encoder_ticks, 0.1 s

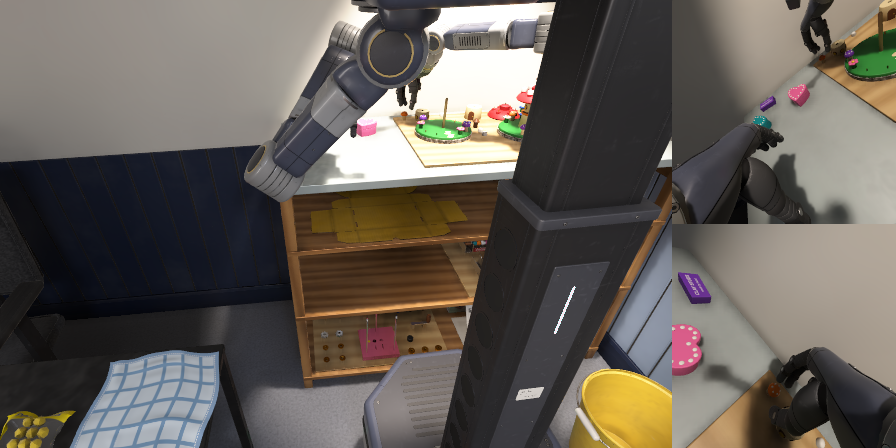R joints 4 83 -91 42 70 -50 28, 703 0 929, -1 0 -100, 96 30 -1, 32, tips 15 23 124, 24 70 125, 6 71 125, -10 40 66, -22 39 60. L joints 71 46 -73 130 36 -98 32, 407 234 975, 0 0 -100, -100 0 0, 96, tips 15 12 123, 21 -106 124, 4 -106 125, -13 -107 122, -28 -104 102. Torso joints 584. Base. Camera -532 367 1303, 83 -8 -55, -11 -99 -3
2092,2994,1008,2524,2849,1477,2363,32,15,23,124,24,70,125,6,71,125,-10,40,66,-22,39,60,2856,2569,1221,3532,2460,935,2414,96,15,12,123,21,-106,124,4,-106,125,-13,-107,122,-28,-104,102,584,0,0,2048

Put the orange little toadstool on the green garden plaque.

2048,2989,1018,2443,2849,1479,2360,32,15,24,125,24,71,125,6,71,125,-10,40,66,-21,39,59,2856,2569,1220,3533,2460,935,2414,96,15,12,123,21,-106,124,4,-106,125,-13,-107,122,-28,-104,102,584,0,0,2048
